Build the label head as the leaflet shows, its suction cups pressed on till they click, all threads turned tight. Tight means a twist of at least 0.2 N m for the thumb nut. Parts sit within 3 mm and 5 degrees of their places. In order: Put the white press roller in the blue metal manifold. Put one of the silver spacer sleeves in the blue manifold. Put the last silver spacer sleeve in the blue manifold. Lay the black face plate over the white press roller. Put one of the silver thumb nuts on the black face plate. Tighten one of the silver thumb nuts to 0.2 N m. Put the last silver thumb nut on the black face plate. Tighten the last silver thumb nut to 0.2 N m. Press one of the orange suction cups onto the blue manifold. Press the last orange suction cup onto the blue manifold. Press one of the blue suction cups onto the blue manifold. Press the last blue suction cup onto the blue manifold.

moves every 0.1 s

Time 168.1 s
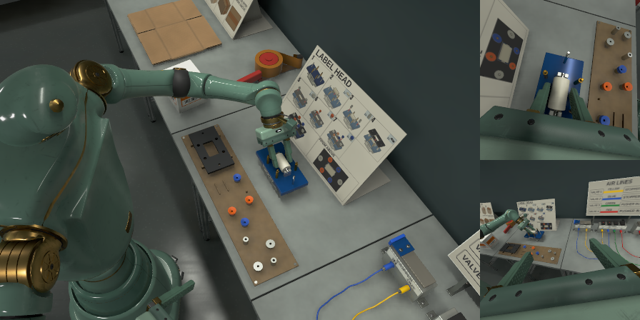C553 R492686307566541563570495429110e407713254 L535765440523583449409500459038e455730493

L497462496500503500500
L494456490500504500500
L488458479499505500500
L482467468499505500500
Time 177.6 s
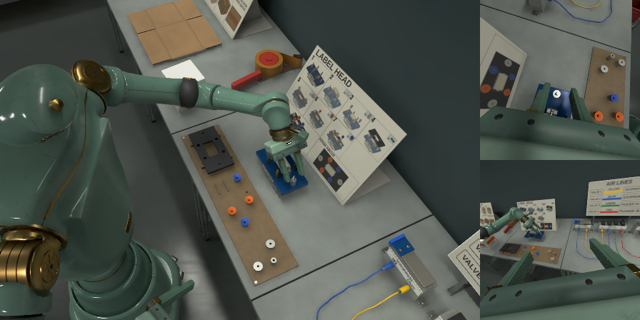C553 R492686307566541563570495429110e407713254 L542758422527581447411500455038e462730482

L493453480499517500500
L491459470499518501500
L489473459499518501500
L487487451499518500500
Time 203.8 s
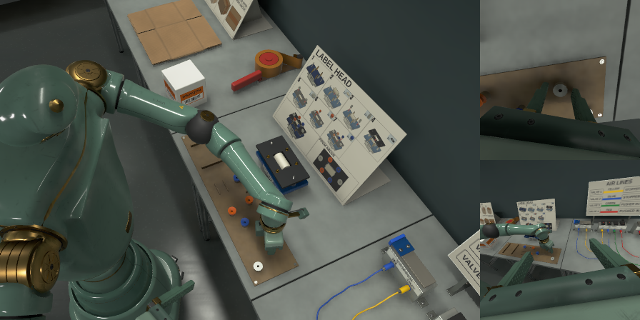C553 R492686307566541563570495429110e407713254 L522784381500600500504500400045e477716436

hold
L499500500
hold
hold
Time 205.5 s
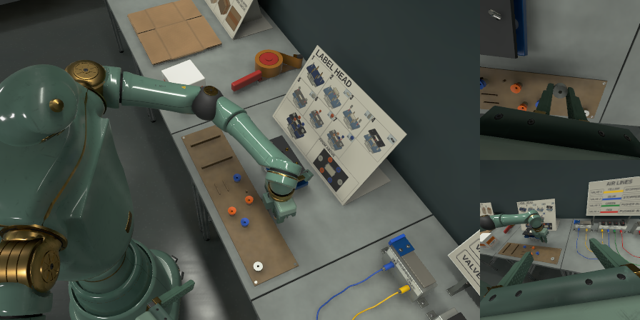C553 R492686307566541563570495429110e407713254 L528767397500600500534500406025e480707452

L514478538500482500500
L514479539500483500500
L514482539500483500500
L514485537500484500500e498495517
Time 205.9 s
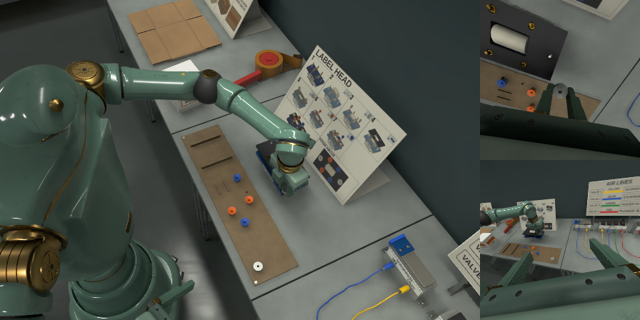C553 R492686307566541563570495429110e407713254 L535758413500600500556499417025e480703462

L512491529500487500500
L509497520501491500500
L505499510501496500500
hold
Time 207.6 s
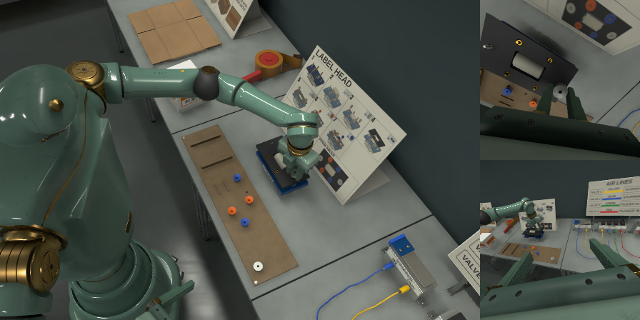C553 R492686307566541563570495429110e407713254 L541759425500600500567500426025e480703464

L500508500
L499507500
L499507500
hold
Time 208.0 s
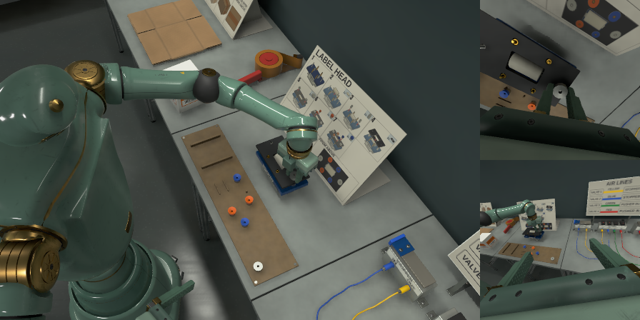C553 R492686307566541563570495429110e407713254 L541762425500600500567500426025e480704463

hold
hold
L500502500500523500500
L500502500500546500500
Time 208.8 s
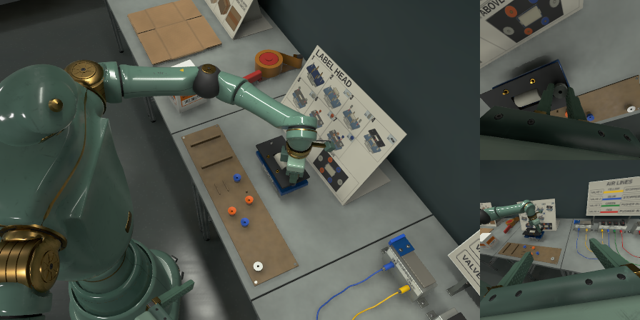C553 R491686307566541563570495429110e407713254 L541762425500600500470500405024e480701464

L501501499500558499500
L501501499501559500500
L500501498501559500500
L500501498500558499500e501498501
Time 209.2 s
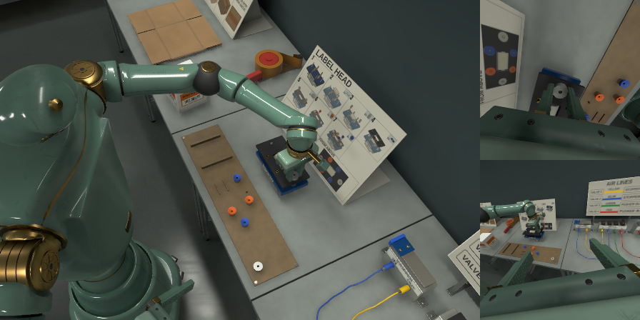C553 R492686308566541563570495429110e407713254 L541762425500600500409500458024e481698464

L500500498500558499500
L500500498500558500500
L499500497500558500500
L499500497500559500500
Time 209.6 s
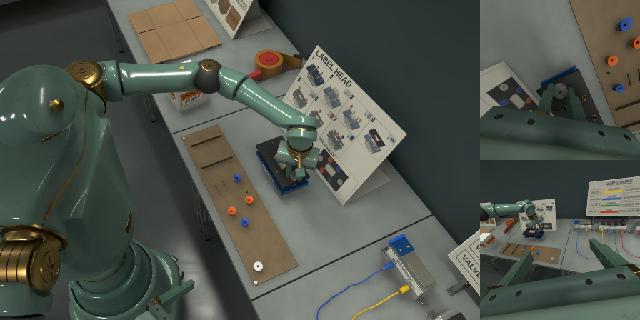C553 R492686307566541563570495429110e407713254 L542762425500600500408500539024e481696464

L499500497500559500500
L498500498500558500500
L498500498500558500500
L498500498500555500500
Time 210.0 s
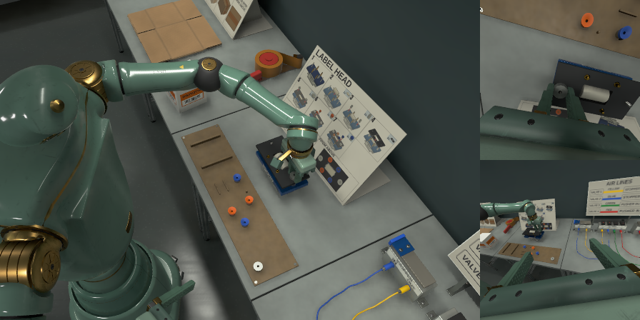C553 R492686307566541563570495429110e407713254 L542762425500600500467500594024e481694464

L498500498500535500500
L498500498500514500500
hold
hold
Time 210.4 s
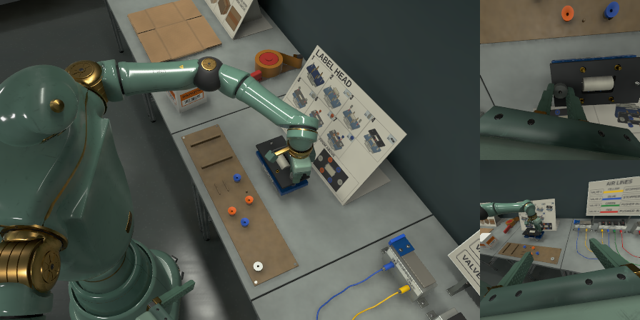C553 R492686307566541563570495429110e407713254 L542762425500600500488500599024e481694463

L498500499500500500510
hold
L498500499
hold
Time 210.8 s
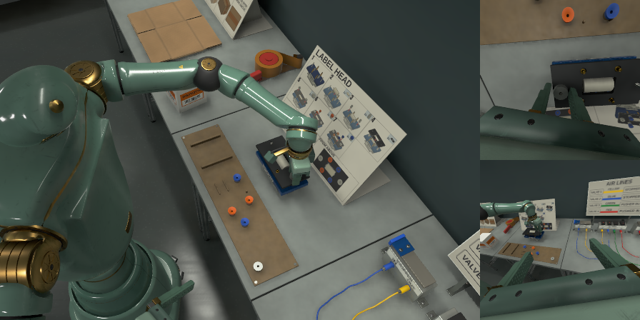C553 R492686307566541563570495429110e407713254 L541763425500600500488500599034e481694463

L499499500500496500500
L499499500500477500500
L500499500500456500500e499507500
L500500500500444500500
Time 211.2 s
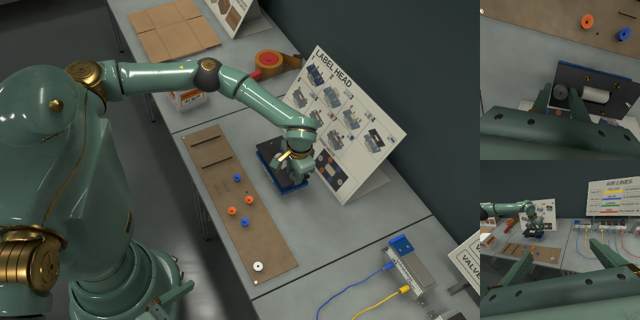C553 R492686307566541563570495429110e407713254 L541762425500600500448500586034e481695464

L499500501499442500500
L499500501499442500500
L500500500499442500500
L500500499500442500500
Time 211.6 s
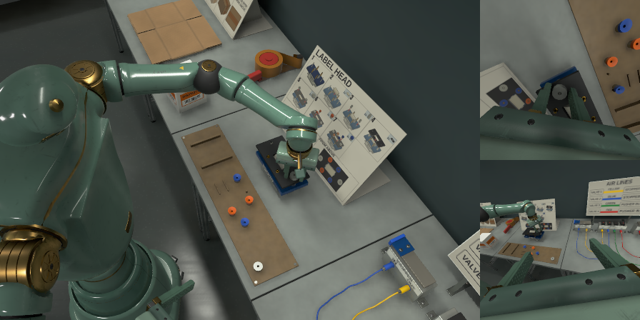C553 R492686307566541563570495429110e407713254 L541763425500600500402500518034e481697464

L500500500500443500500
L499500501500443500500
L499500501499442500500
L500499500499442500500
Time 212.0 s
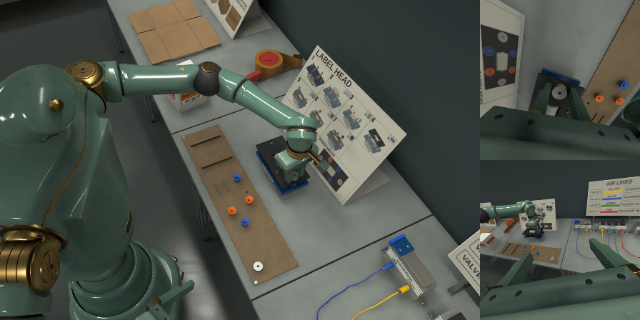C553 R492686307566541563570495429110e407713254 L541763425500600500420500440034e480699464

L500499500499442500500
L499500500500442500500e499509500
L499500500500442500500
L499500500500443500500
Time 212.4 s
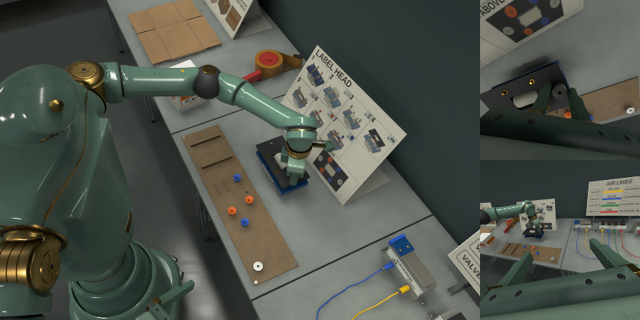C553 R492686307566541563570495429110e407713254 L541762425500600500492500400034e480702464

L499500500500443500500
L500499500500442500500
L500499500499442500500
L499500500499442500500
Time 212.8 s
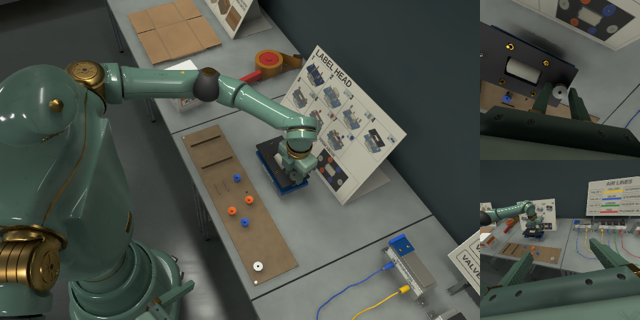C553 R492686307566541563570495429110e407713254 L541762425500600500568499427034e480704464

L499500501500443500500
L499500500500443501500
L500500500500442501500e500501498
L500500500500442500500
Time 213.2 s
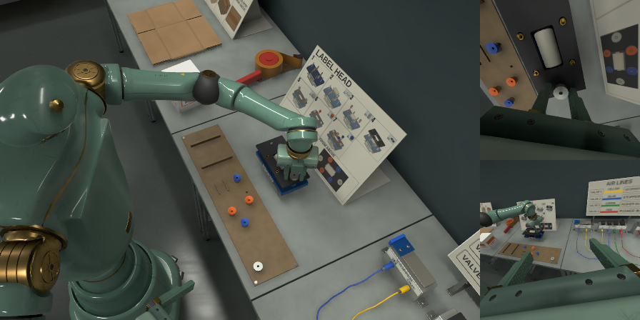C553 R492686307566541563570495429110e407713254 L541763425500600500600500501034e480706463

L500499500500442500500e500498500
L499500500499442500500
L500499501499442500500
L499500501500443500500
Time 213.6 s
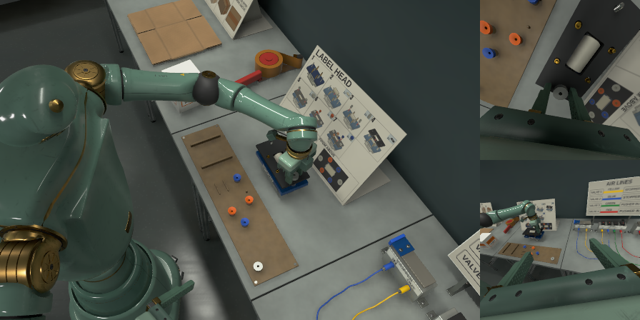C553 R492686307566541563570495429110e407713254 L541762425500600500566500575034e479707463

L500499500500447500500
L499500499500465500500
hold
hold
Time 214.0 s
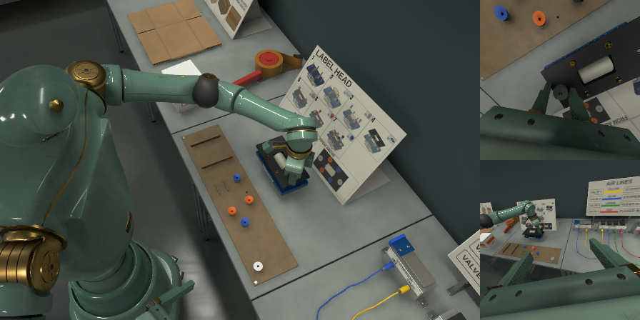C553 R492686307566541563570495429110e407713254 L541763425500600500530500595034e479708462

hold
L500499500500500500466
hold
hold
hold
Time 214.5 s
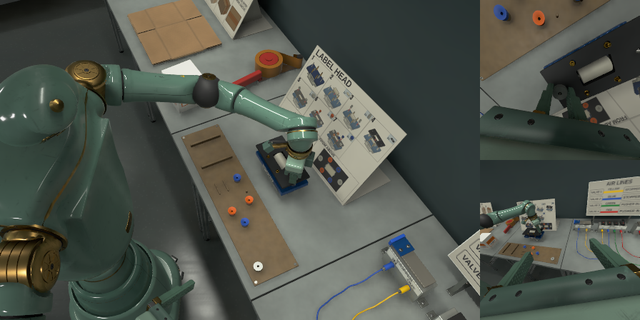C553 R492686307566541563570495429110e407713254 L541763425500600500530500595026e479708462

L499499500500513500500
L499499500500535500500
L499499500500551500500
L499499499500557500500
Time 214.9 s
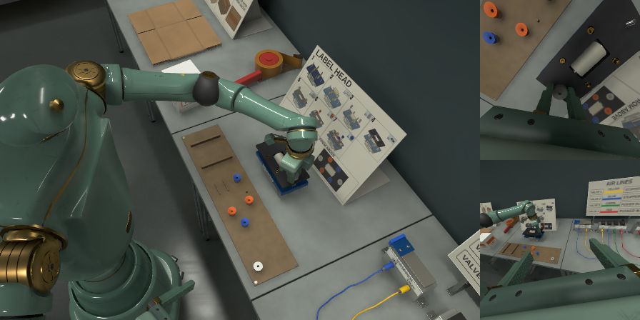C553 R492686307566541563570495429110e407713254 L541763425500600500567500574026e479707463

L499499499500558500500
L499499499500558500500
L499499499500558500500
L499499499501558500500
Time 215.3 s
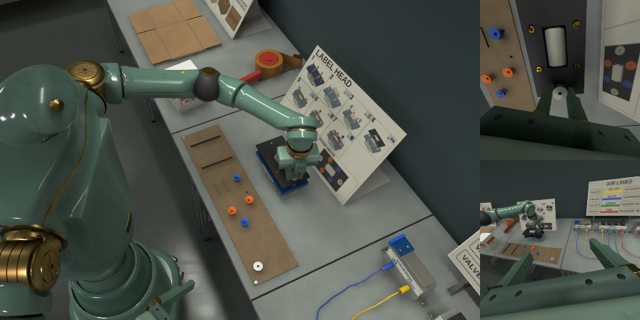C553 R492686307566541563570495429110e407713254 L541763425500600500600500500026e480703464

L499499499501558500500
L499499499500558500500
L499499499500558500500
L499499499500558500500
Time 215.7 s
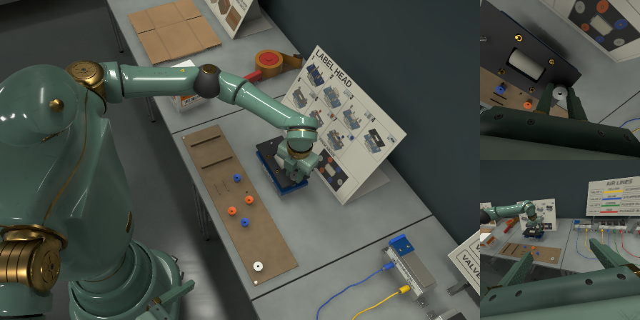C553 R492686307566541563570495429110e407713254 L541763425500600500567500426026e480700464

L499499499500557500500
L499498499500557499500
L499498499500558499500
L499498499500558500500
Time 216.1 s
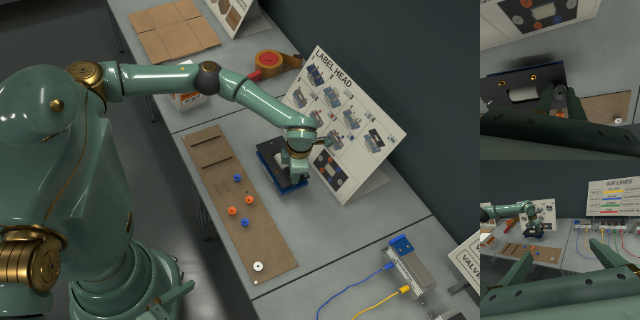C553 R492686307566541563570495429110e407713254 L541763425500600500491500400026e481698464

L499498499501558500500
L499498499501558500500
L499498499500558499500
L499498499500558500500
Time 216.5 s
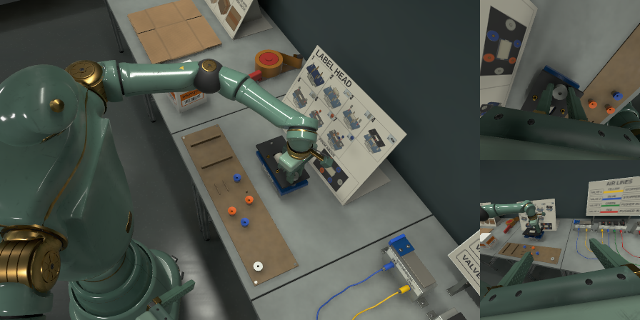C553 R492686307566541563570495429110e407713254 L541763425500600500420500440026e481696464

L499498499500558500500
L499498499500558499500
L499498499500558499500
L499498499501558500500
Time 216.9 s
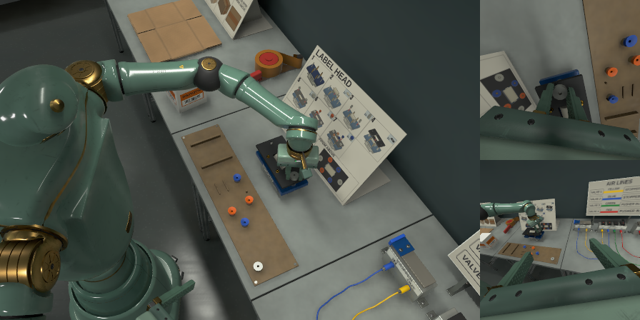C553 R492686307566541563570495429110e407713254 L541763425500600500402500520026e481694464

L499498499501558500500e500499498
L499498499500558500500
L499498499500557500500
L499498499500557500500
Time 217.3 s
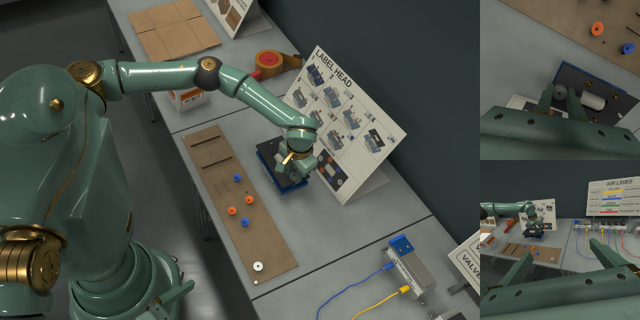C553 R492686307566541563570495429110e407713254 L541763425500600500448500586026e481693463

L500498499500546500500
L500498499500524500500
hold
hold
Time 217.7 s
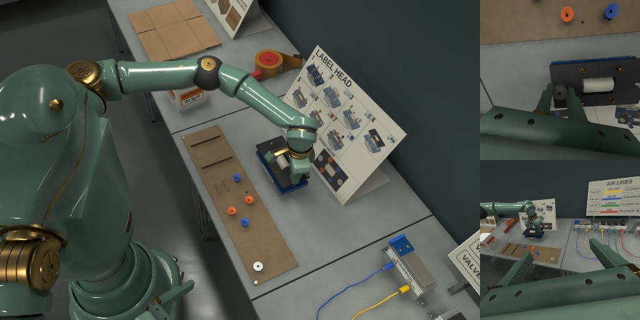C553 R492686307566541563570495429110e407713254 L541763425500600500488500599026e481692463

L500498499500499499510
L500498499500499499508
hold
hold
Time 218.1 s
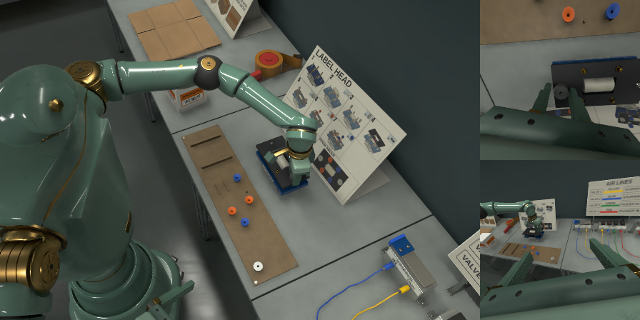C553 R492686307566541563570495429110e407713254 L541763424500600500488500599034e481692463

L499499501500496500500
L499499501500477500500
L499499500499456500500
L500500500499445501500
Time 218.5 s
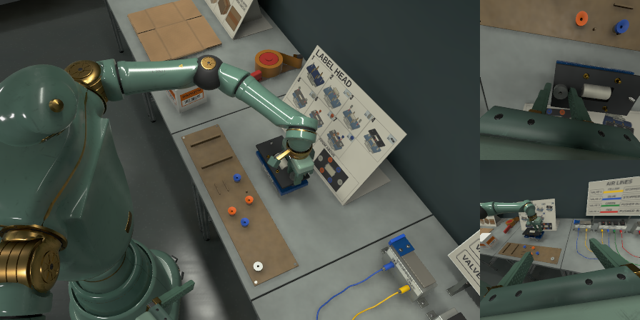C553 R492686307566541563570495429110e407713254 L541762425500600500457500590034e481692463

L500500501499442501500
L500500500500442500500
L499500500500442500500
L499500500500442500500
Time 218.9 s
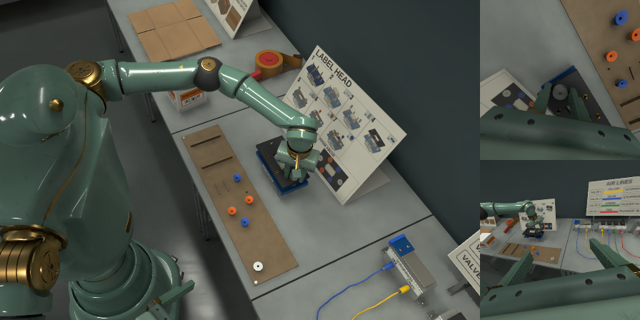C553 R492686307566541563570495429110e407713254 L541763425500600500404500529034e481694463

L500499501500442500500
L500499500499443500500e499507502
L499500500499442500500
L499500501500442500500
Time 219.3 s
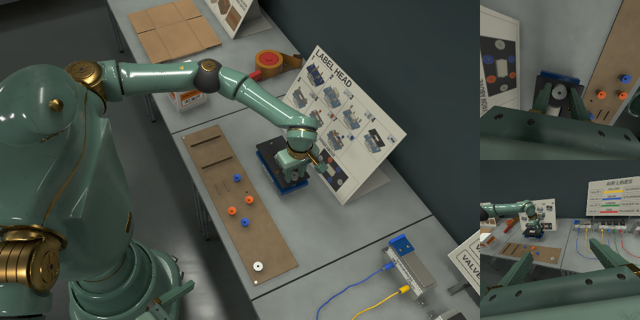C553 R492686307566541563570495429110e407713254 L541762425500600500414500448034e481696464

L499500500500442500500
L500499499500443500500
L500499500500443500500
L500500500500442500500
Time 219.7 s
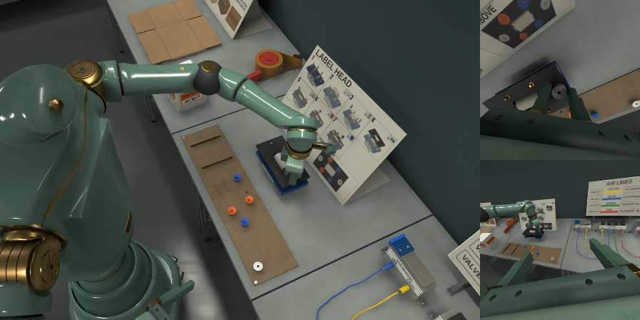C553 R492686307566541563570495429110e407713254 L541762425500600500481500402034e481697464

L499500501500442500500
L499500500500442500500
L499499500499442500500
L499500500499442500500
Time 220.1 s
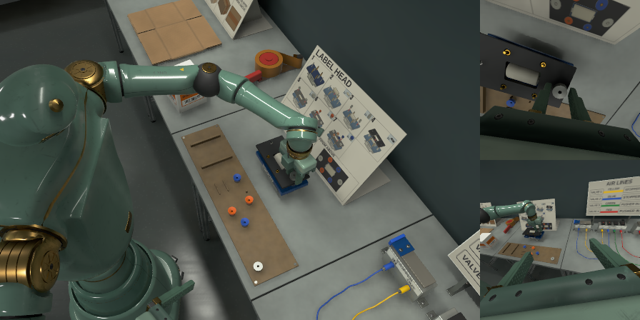C553 R492686307566541563570495429110e407713254 L541762425500600500560500420034e480700464

L500500501500443500500e499509500
L500500500500443500500
L500500500500442500500
L499499500500442500500
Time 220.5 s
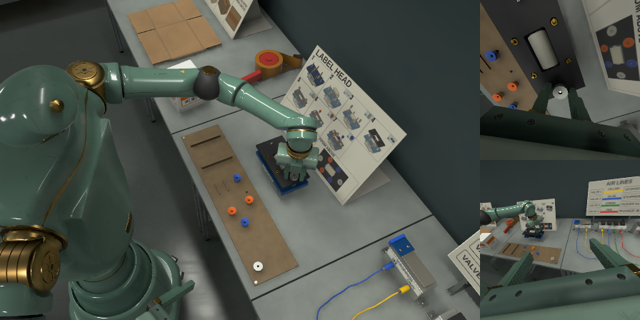C553 R492686307566541563570495429110e407713254 L541763425500600500600500491034e480703464

L499499500500442500500
L499500500499443500500
L500500500499443500500
L500500501500442500500
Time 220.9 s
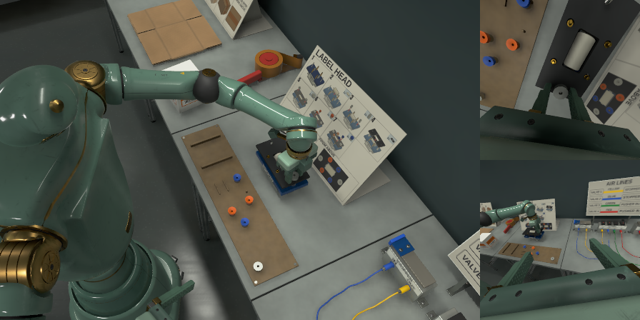C553 R492686307566541563570495429110e407713254 L541762425500600500574500567034e480705464

L499500500500446501500
L499500500500465500500
hold
hold
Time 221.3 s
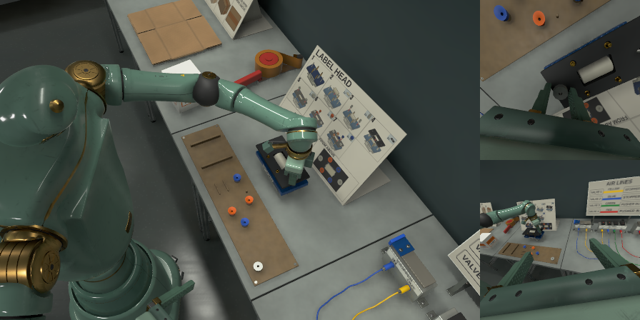C553 R492686307566541563570495429110e407713254 L541763425500600500530499595034e479707463

hold
L499499500499500500466
hold
hold
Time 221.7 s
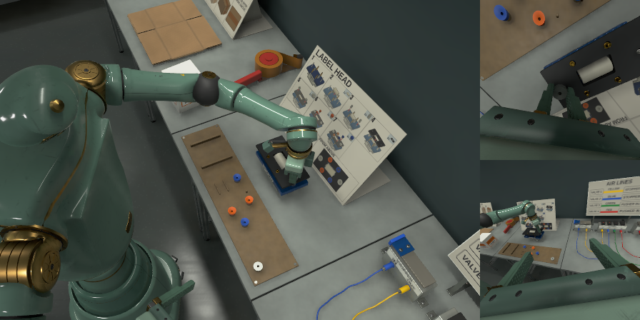C553 R492686307566541563570495429110e407713254 L541763425500600500530500595024e479707463

hold
L499499499500513500500
L499499499500535500500
L499499499501552500500
